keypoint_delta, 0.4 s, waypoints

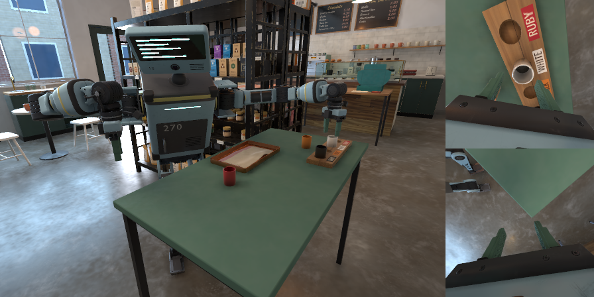R -368 284 752, -1 100 -1, 34 -1 -94, 60. L 538 342 1135, 1 100 0, 32 0 -95, 66. Base. Camera 437, -1 34 94, 100 3 0

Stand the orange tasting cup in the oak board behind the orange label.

R499500499502500503502501503 L430470520504500488496500512 B500500500
